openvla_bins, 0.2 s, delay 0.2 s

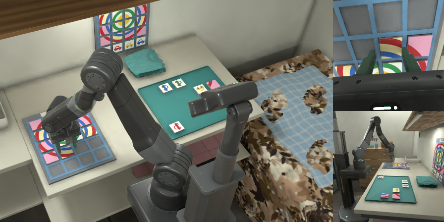R -392 142 1771, -6 67 74, -88 31 -36, 53. Base. Camera 1473, 7 -67 -74

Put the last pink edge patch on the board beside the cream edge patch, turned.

161 112 138 129 119 119 122 128 128 128
